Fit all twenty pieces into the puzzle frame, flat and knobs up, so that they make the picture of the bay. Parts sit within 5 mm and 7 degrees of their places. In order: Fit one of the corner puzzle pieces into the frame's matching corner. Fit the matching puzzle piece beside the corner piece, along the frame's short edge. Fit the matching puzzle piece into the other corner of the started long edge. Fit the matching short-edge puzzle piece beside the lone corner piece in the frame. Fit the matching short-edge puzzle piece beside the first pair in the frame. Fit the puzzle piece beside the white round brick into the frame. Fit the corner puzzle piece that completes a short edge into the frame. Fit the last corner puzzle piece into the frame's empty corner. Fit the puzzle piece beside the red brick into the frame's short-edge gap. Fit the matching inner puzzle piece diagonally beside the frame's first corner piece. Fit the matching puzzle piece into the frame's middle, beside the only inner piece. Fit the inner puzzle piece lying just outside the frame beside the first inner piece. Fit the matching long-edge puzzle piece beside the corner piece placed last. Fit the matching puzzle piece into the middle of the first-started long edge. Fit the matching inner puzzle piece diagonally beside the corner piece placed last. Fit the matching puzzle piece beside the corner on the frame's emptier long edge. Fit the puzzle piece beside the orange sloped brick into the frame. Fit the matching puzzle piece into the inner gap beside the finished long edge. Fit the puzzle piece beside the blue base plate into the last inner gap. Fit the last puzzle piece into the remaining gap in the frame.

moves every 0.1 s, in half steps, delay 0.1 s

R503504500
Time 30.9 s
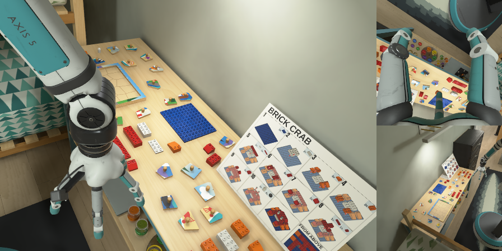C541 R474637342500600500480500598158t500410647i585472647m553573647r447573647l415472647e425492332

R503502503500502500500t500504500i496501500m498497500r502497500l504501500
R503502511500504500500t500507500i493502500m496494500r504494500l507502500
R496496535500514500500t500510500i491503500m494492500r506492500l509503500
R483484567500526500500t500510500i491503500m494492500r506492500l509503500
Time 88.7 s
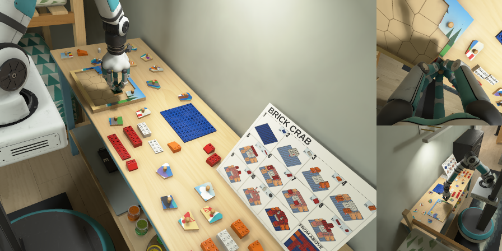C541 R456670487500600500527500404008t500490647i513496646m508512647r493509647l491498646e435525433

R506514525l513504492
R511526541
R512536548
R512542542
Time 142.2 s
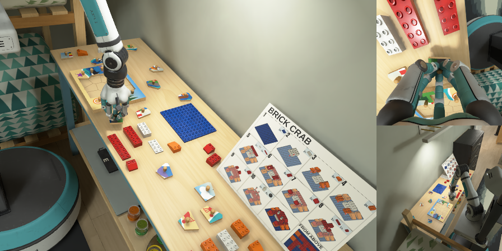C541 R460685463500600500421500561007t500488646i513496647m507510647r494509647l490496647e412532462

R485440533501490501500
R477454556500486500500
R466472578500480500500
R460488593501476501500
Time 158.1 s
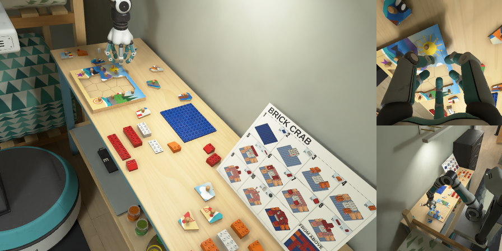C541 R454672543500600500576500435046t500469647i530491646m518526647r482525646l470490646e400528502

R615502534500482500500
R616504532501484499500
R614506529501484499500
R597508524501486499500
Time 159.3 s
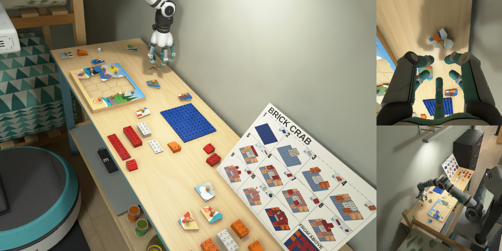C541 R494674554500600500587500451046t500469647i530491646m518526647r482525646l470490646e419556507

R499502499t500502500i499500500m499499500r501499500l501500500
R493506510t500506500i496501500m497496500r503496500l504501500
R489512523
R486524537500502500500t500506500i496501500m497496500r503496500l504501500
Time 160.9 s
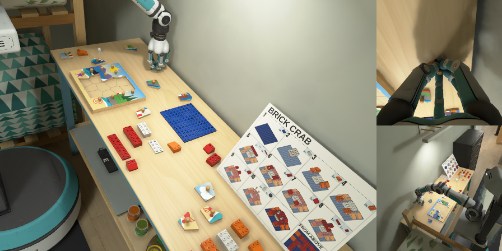C541 R491690566499600500586501449011t500490648i513496647m509512648r491512648l487496648e420569515

Ri494502499l502500499
Rt500504498i496501497m497496498r503496498l504501497
Rt500508496i490503494m493491495r506491495l510503494
Rt500511494i486504491m491488492r509487492l515505491
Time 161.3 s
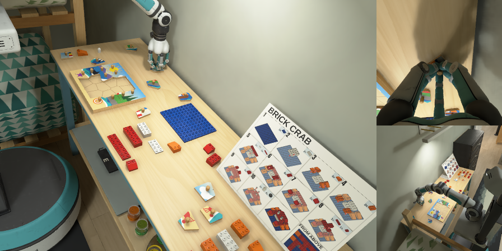C541 R491690566499600500586501449011t500490647i511497647m509512647r491512647l489496647e420570515

Rt500509495i488503493m493490494r507490494l512504493
hold
R497498497
Rm492491493
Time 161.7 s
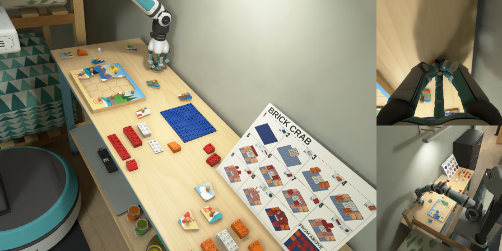C541 R491690566499600500586501449009t500491647i511497647m509511647r492511647l490496647e420570515

hold
hold
R496484496
R496464496
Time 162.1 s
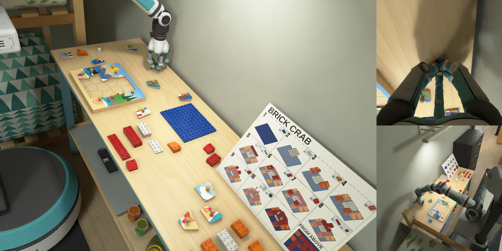C541 R491689566499600500586501449009t500491647i511497647m509511647r492511647l490496647e419569515

R494442492500494500500
R488432480500486500500
R471438458500466500500m493491494l510505494
R451452436500442500500
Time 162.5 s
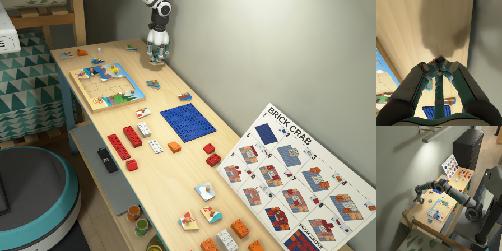C541 R489677563500600500590500456009t500491647i511497647m509511647r492511647l490496647e417559513

R434472413500422500500i487503492m492490493r507490493l511505493
R424488401500408503500t500511494i485504491m491488492r509488492l513506492
R422496397500404503500t500512493i484504490m490487491r510487491l515506491
R422496399499406501500
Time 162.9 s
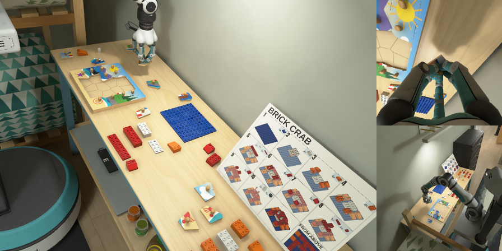C541 R474671545500600500599500515009t500491647i511497647m509511647r492511647l490497647e410540504

R428496408499414501500
R438498420499424501500
R458500443499446501500
R478500468500470503500
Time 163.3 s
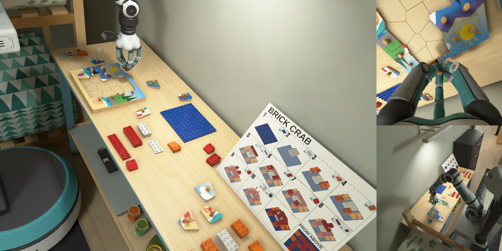C541 R459670526500600500571500570009t500491647i511497647m509511647r492511647l490497647e402527494

R491500486501488501500t500511493r509488491l513506491
R497500494500496500500t500508495i488502493m493491494r507491494l510505494
R499502496
hold
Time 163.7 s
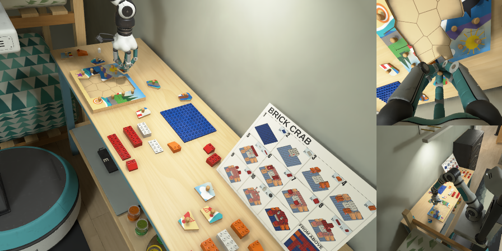C541 R458670525500600500567500574009t500491647i511497647m509511647r492512647l490497647e402526493

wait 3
R501502496
hold
hold
R487508493
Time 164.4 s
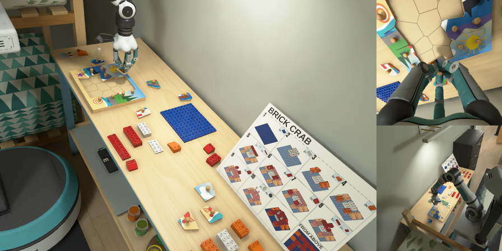C541 R458670524500600500567500574009t500491647i511497647m509511647r492512647l490497647e402526494

R472514489
R456526485
R449536481
R453544482
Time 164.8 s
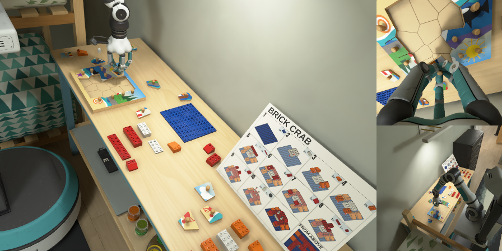C541 R449675522500600500567500574009t500491647i511497647m509511647r492512647l490497647e401525494

R466546486
R483542492501500501500
R494534494
R500526494
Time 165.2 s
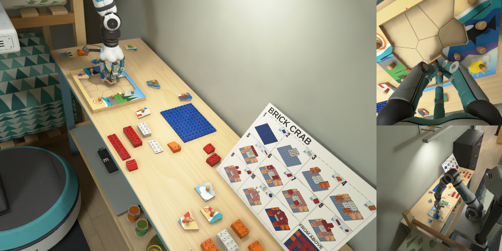C541 R445683521500600500567500574009t500491647i511497647m509511647r492512647l490497647e404528496

R500518497
R499512499
R499508501
R499506501
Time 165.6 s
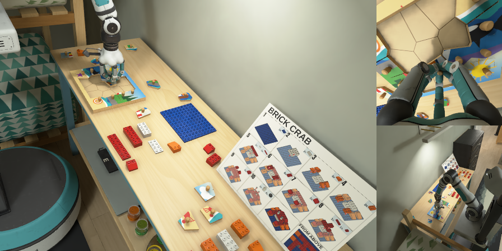C541 R445686521500600500567500574009t500491647i511497647m509511647r492512647l490497647e406531497

R500504500
hold
R500502497
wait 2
Rt500504498i494501497m496495497r503495497l505503497
R500500497t500501500i499500500m500499500r500499500l501500500
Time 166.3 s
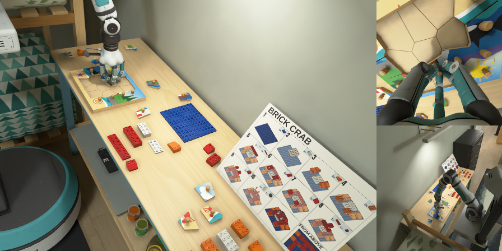C541 R444687522500600500567500574009t500491647i511497647m509511647r492512647l490497647e406532497

Rt500499500i501500500m500501500r500501500l499500500
Rm500501500r500501500
Rt500499499i501500499m500501499r500501499l499500499
Rm501501499r499501499
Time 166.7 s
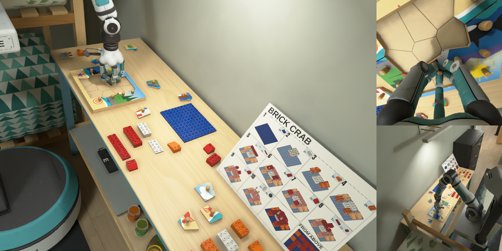C541 R444687522500600500567500574013t500489647i513497647m510513647r491513647l488496648e406531497

Rt500495499i504498499m503504499r497504499l495498499
R500500497t500491500i507497500m504506500r495506500l492497500
R500498497t500489500i509496500m505508500r494508500l490497500
R500490497t500488500i510496500m506509500r494508500l489497500
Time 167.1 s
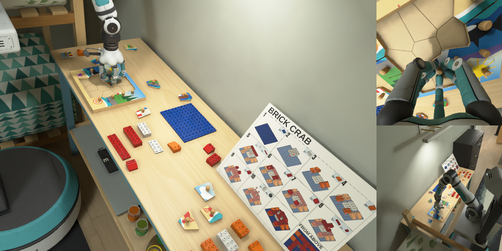C541 R445686522500600500567500574024t500482646i517495646m513517646r488517646l483494647e406531497

R500474497t500489500i511496500m507509500r493509500l489497500
R497456500500504500500t500492500m505507500r495506500l492497500
R490448513500514500500m502503500r498503500
R482448530501526501500r500500501
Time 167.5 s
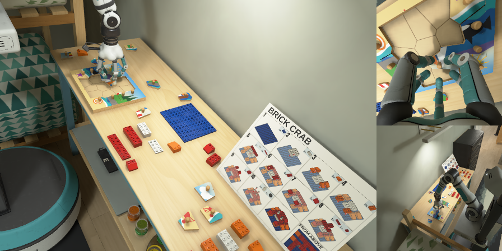C541 R444679523500600500569500572048t500470646i528491646m520526646r481526646l472491646e403527496

R468466556501546501500i501500500m499499500r501499500
R456484577501564501500r501499500
R449498590500574500500
R449504590500578500500
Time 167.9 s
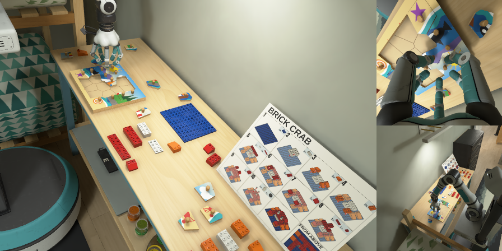C541 R437673537500600500591500541048t500469646i530490647m519526646r481526647l470490646e394522500

R453508580501570501500
R460506567503558500500
R474506541503540500500
R488504519501522501500
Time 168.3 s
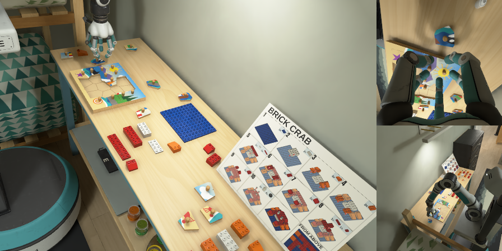C541 R427674554501600499600499493047t500469646i530490647m519526646r482526647l470490646e388524510

R497504506
hold
hold
hold
R492504506t500503500i497501500m499498500r502498500l503501500
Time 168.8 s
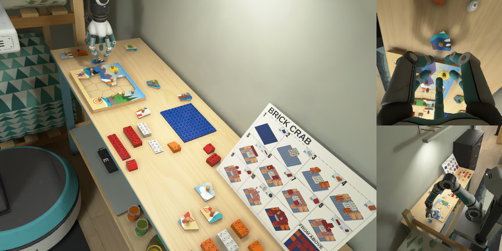C541 R426674556500600500599500489047t500469646i530490647m519526646r482526647l470490646e388524511

R482512516t500504500i495501500m497497500r503496500l504502500
R474524527500502500500t500504500i495501500l504502500
R471534530t500504500i495502500m497497500r503496500l505501500
R474542524501502501500t500504500i495502500m498496500r503496500l505501500
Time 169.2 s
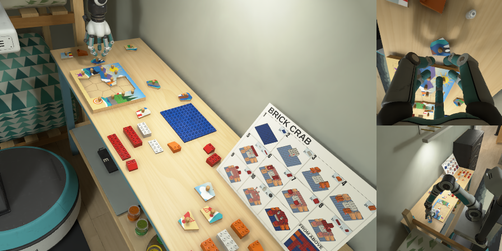C541 R423677560500600500599500488040t500472646i526491647m517524646r484523647l474492647e388526514

R483542514t500504500i495502500m498496500r503496500l505501500
R493540504t500504500i495502500m498496500r503496500l505502500
R499536499t500504500i495502500m497497500r503496500l505502500
R500526497t500504500i495502500m497497500r503495500l505502500
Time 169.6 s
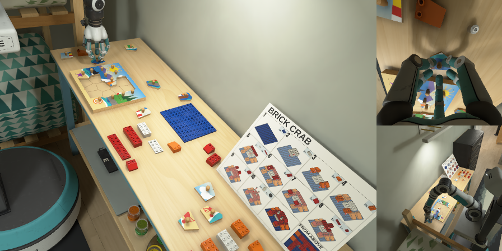C541 R419685564500600500599500487030t500477646i520493647m514519646r487518647l479493647e389532521

R500516497t500504500i495502500m497496500r503495500l505502500
R499508496t500504500i494502500m497496500r503495500l505502500
Rt500504500i494502500m497496500r503495500l505502500
Rt500504500i494502499m497496500r504495499l506502499
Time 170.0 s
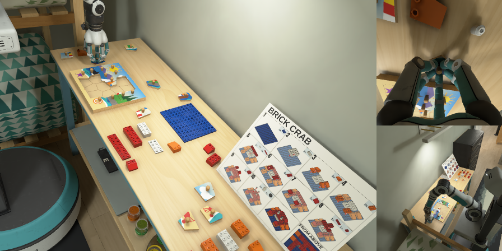C541 R419689564500600500599500487018t500483646i514496647m511515647r491512647l485496647e390535522

Rt500505500i494502499m497496500r504495499l506502499
R500502497t500505500i499500499m497496500r501499499l501500499
Rt500505500m497496500
Rt500502499i493502497m498497498r504495497l505502497
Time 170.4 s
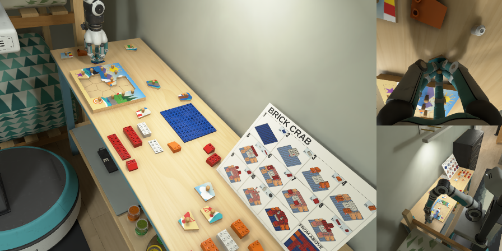C541 R419689564500600500599500487011t500487647i512496648m508511647r492511648l488496648e390535522

Rt500506496i487504494m495492494r508489494l512504494
R500498497t500510493i483505490m492488490r511485490l517505490
R500484497t500511493i482506489m491487490r511485489l517505490
R501466496m491488491
R503446491500496500500t500510494
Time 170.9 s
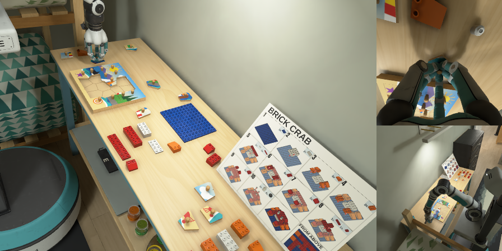C541 R419688564500600500599500487008t500488646i511496648m507510646r493510647l489496647e390534522

R507432484500488500500
R518436464500470500500
R530452446501450501500
R540474430501434501500
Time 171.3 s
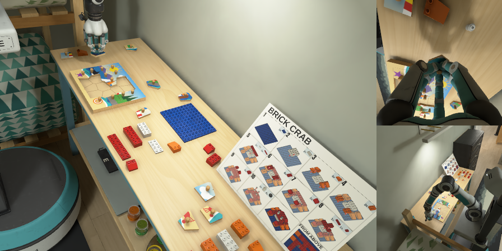C541 R421675561500600500600500499008t500489646i511497648m507510646r493510647l489496647e386525514

R547490420500426500500
R548496416500420500500
R545496416500418500500
R544496423499426499500
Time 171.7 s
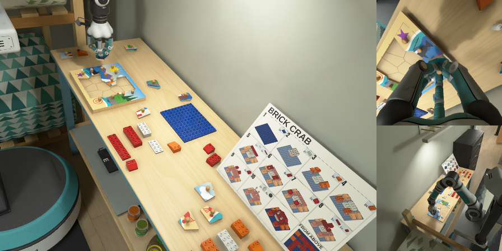C541 R430671545500600501587500550008t500489646i511497648m507510646r493510647l489496647e389521504

R539498432499434499500
R526498450499452501500
R515500470499472501500
R505502486500488500500
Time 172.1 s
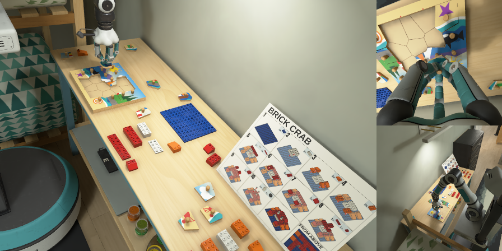C541 R438670530500600500553500585008t500489646i511497648m507510646r493510647l489496647e393520496

R501502493
hold
R500500497500500500500
hold
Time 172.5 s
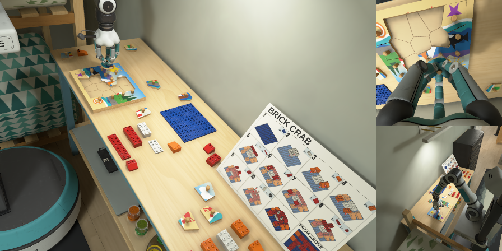C541 R439670529500600500550500586008t500489646i511497648m507510646r493510647l489496647e393520496

R493506493
R481512485
R467520476
R456528471
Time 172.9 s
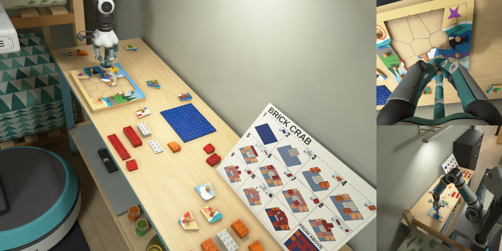C541 R437671528500600500550500586008t500489646i511497648m507510646r493510647l489496647e393520496

R454536472
R464540477
R479538485
R491532492
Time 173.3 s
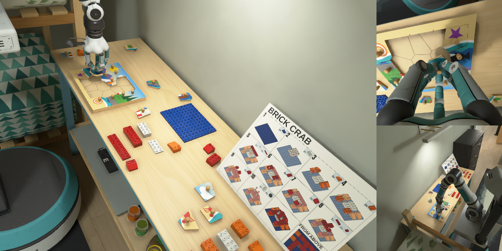C541 R428678524500600500550500586008t500489646i511497648m507510646r493510647l489496647e394521497

R499524496
R501518496m490489491l515505491
R500516497
R500514497
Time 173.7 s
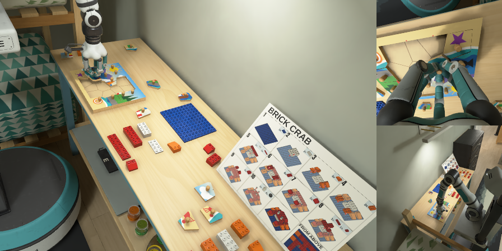C541 R427683523500600500550500586008t500489646i511497648m507510646r493510647l489496647e398525499

R500512497
R500512497
R500510503
R500508506
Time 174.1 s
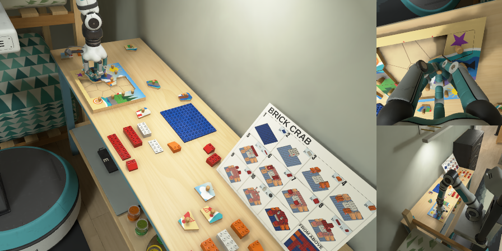C541 R427686523500600500550500586008t500489646i511497648m507510646r493510647l489496647e399527501

R501504504
R500502500
hold
hold
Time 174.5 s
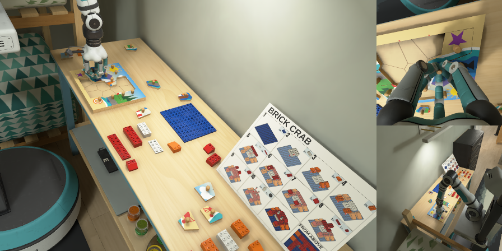C541 R427687525500600500550500586008t500489646i511497648m507510646r493510647l489496647e399527502

Rt500508495i487504492m494492494r507489493l511504494
R500500497t500502499i496501498m498498498r502497498l503501498
Rt500499500i501500500m500501500r500501500l499500500
hold
Rm500501500r500500499
Rt500499499i501500499m501501499r500500499l500500499
Rt500497499i503499499m502503499r498502499l497499499
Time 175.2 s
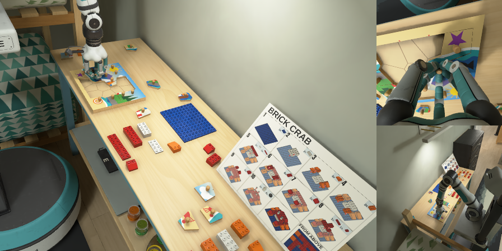C541 R427686525500600500550500586012t500487647i513496648m508512647r492511648l487496647e399527502

Rt500492500i509497499m504505500r495507499l493497499
R501498496t500490501i510496500m506508501r494508500l490497500
R501490496t500489501i511496500m507509501r494509500l489497500
R500474497t500490500i510497500m508509500r494509500l490497500
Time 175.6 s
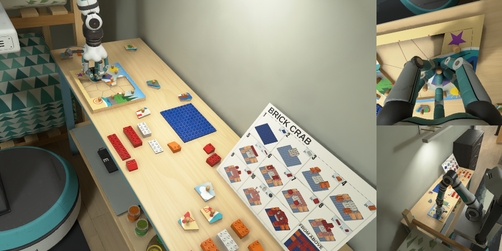C541 R427686525500600500550500586025t500479646i519494647m511516646r488516646l481494646e399527501

R501456501t500493500i508498500l492497500
R509448514500508500500m503503500
R517450534500518500500i502499500
R531466563501528501500
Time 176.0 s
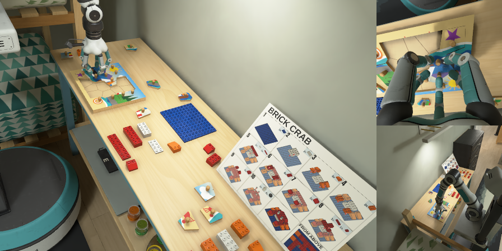C541 R428678526501600500552500585045t500469647i529491647m518525646r482524646l471491646e393521499

R544482590501538501500
R550496604501546501500
R553500612501550501500
R553502615501552501500
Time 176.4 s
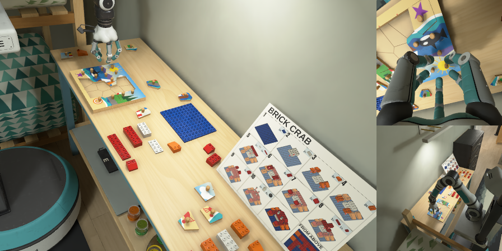C541 R436672545500600500573500568046t500469647i530490647m518525646r482525646l470490646e393524505

R551500614501552499500
R553500612501552499500
R553502612503550500500
R553504612503550500500
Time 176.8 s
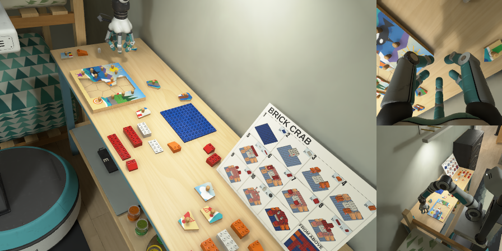C541 R448672570500600499594500535046t500469647i530490647m518525646r482525646l470490646e397535516

R550504610501550499500
R544506593501544499500
R535506573503534500500
R522504544503522500500
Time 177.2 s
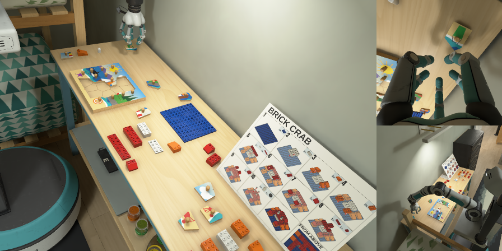C541 R460674596500600499600500497046t500469647i530490647m518525646r482525646l470490646e402555528

R510504518501510499500
R503502503501504499500
hold
hold
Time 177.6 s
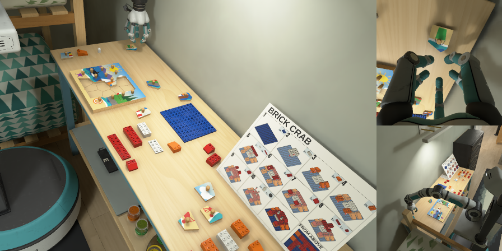C541 R462674601500600500599500489046t500469647i530490647m518525646r482525646l470490646e403558530

R487504504501500501500t500502500i498501500m499500500r501499500l501500500
R476512516501502501500t500505500i495502500m497497500r503496500l504501500
R465524525500504500500t500505500
R459532528500506500500t500505500i495502500m498497500r503496500l504502500
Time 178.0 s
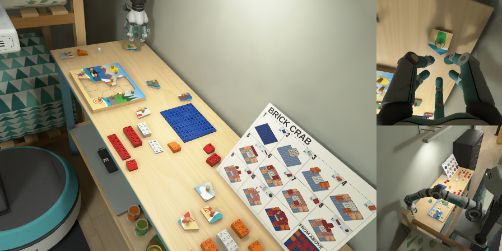C541 R459676604500600500599500488041t500472647i527491647m517524646r483523646l472491646e401560532

R465540522t500505500i495502500m498496500r503496500l504502500
R478542514500502500500t500505500i495502500m498496500r503496500l504502500
R489540503t500505500i495502500m497496500r503496500l504501500
R494534497t500505500i494501500m497497500r503496500l504501500
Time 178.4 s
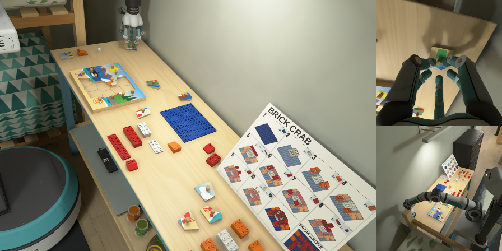C541 R453685609500600499599500485030t500478647i521493647m514519646r487518647l477493646e400566536

R497524494t500505500i494501500m497497500r503496500l504501500
R499516496t500505500i494502500m497496500r503496500l504501500
Rt500506500i494502500m497496500r503496500l505501500
Rt500506500i494502499m497496500r503496500l505501500
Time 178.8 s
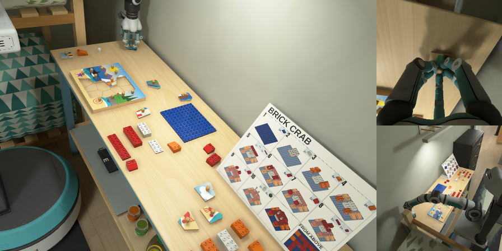C541 R453689609500600499599500485020t500484647i515495647m511516647r490514647l480494647e400569536

Rt500506500i494502499m497496500r503495500l505502500
Rt500506500i494502500m497496500r502497500l505502500
Rt500501499i499500499m497496500r500499499l505502500
Rm500499499l505502499
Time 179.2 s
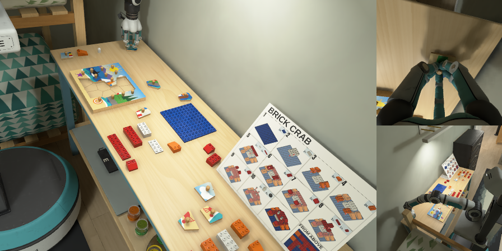C541 R453689609500600499599500485011t500489649i511497649m508512647r491512648l486496647e400569536

Rt500502498i497501498m499498499r502497498l502501499
Rt500509496i490503495m495494496r506492496l506502496
Rt500512494i485505492m492489493r509489493l511503493
Rt500511495r509489493
